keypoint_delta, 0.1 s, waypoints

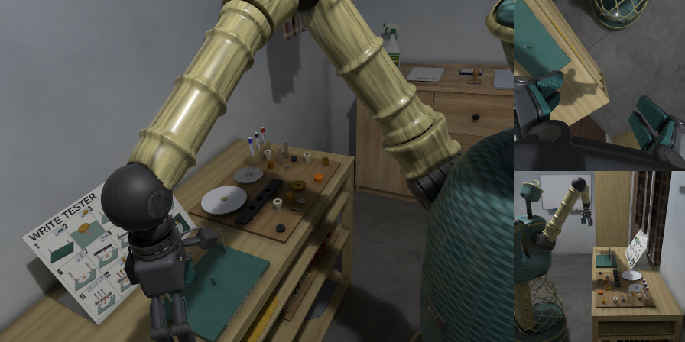R -187 480 371, 0 100 0, 12 0 -99, 112. Base. Camera 794, -7 53 85, 99 13 0

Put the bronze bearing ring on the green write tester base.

R501500499499500500499501500 B515498361
